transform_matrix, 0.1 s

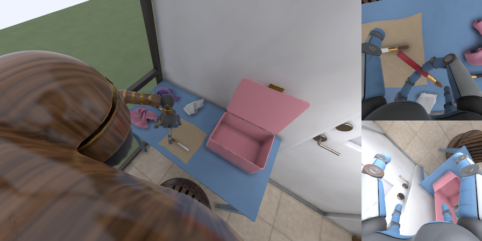R 605 -543 1289, 0 0 -100, 0 100 0, 195, tips 0 -110 179, 109 0 179, 0 109 179, -109 0 179. L 420 362 865, -1 0 -100, -60 80 1, 13, tips 0 16 162, 121 0 174, 0 -17 163, -121 0 174. Base. Head 35 58. Camera 92 39 1685, 43 31 -85, 57 -82 0
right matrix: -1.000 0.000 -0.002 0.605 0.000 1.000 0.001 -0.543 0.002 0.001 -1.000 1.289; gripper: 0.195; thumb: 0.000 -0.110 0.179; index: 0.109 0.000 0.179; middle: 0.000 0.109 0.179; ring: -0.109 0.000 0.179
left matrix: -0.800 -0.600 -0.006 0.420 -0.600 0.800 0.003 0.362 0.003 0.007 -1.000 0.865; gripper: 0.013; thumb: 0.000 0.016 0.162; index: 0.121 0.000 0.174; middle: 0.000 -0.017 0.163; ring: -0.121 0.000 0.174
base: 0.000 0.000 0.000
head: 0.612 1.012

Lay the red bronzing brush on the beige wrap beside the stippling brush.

right matrix: -1.000 0.000 -0.002 0.604 0.000 1.000 0.001 -0.543 0.002 0.001 -1.000 1.289
left matrix: -0.702 -0.712 -0.008 0.414 -0.712 0.702 0.003 0.342 0.003 0.008 -1.000 0.862; gripper: 0.000; thumb: 0.000 0.013 0.161; index: 0.121 0.000 0.175; middle: 0.000 -0.012 0.160; ring: -0.122 0.000 0.174
head: 0.611 1.012
